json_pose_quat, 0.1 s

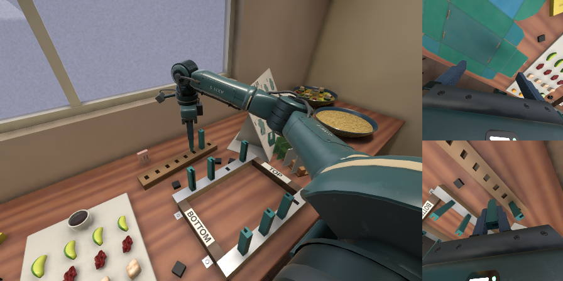R 552 -299 143, 0 0 -100, 88 -47 0, 20. L 340 418 216, 0 0 -100, 30 -95 0, 110. Base. Camera 99 -52 490, 65 -48 -59, -60 -80 0
{"right": {"position": [0.552, -0.299, 0.143], "rotation": [0.001, -0.857, -0.515, 0.001], "gripper": 0.020}, "left": {"position": [0.340, 0.418, 0.216], "rotation": [0.000, -0.988, -0.153, 0.000], "gripper": 0.110}, "base": [0.000, 0.000, 0.000]}

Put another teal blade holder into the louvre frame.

{"right": {"position": [0.544, -0.304, 0.144], "rotation": [0.000, -0.899, -0.439, 0.001], "gripper": 0.000}}
